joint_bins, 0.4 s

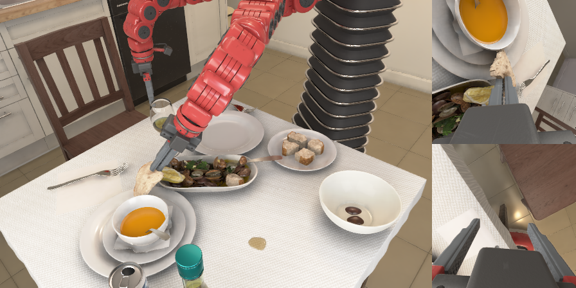R joints -27 30 0 1 0 -31 27, 662 113 50, 0 0 -100, 0 -100 0, 80. L joints 15 31 24 -1 32 -27 11, 664 566 112, 58 -14 -81, 78 -19 59, 2. Torso joints 583. Camera 621 1200 641, -12 -78 -61, -98 20 -6

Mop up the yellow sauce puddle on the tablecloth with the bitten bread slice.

128 128 128 128 128 128 128 255 130 131 131 134 119 119 141 0 128
